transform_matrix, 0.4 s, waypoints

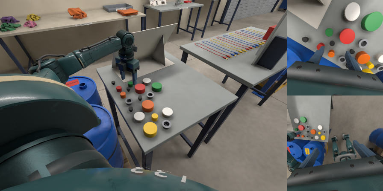R 414 46 478, 0 0 -100, 0 -100 0, 110. L 460 462 89, 0 0 -100, 7 -100 0, 67. Base. Head 40 44. Camera 92 53 499, 55 46 -69, 64 -77 0
right matrix: 1.000 0.000 -0.001 0.414 0.000 -1.000 0.001 0.046 -0.001 -0.001 -1.000 0.478; gripper: 0.110
left matrix: 0.997 0.072 -0.002 0.460 0.072 -0.997 -0.002 0.462 -0.002 0.002 -1.000 0.089; gripper: 0.067
base: 0.000 0.000 0.000
head: 0.698 0.767

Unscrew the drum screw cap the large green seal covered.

right matrix: 1.000 0.000 0.000 0.414 0.000 -1.000 0.001 0.046 0.000 -0.001 -1.000 0.478
left matrix: 0.935 -0.355 -0.003 0.344 -0.355 -0.935 -0.004 0.556 -0.001 0.005 -1.000 0.088
